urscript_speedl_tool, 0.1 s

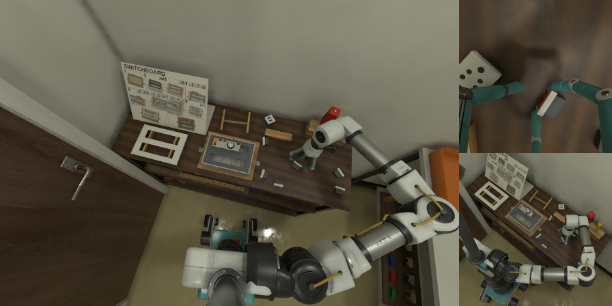R 347 937 315, -3 100 -4, -65 -5 -76, 48, tips 0 -27 199, 27 17 200, -27 17 201. Base. Camera 953, -1 93 36, 100 1 0

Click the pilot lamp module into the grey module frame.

speedl(in_tool([0.000, 0.000, 0.000, 0.00, 0.00, 0.00]), a=5)
rq_move(208)
set_thumb([0.000, 0.000, 0.000])
set_index([-0.010, -0.011, 0.000])
set_middle([0.001, -0.011, -0.001])
set_base([0.000, 0.000, 0.00])
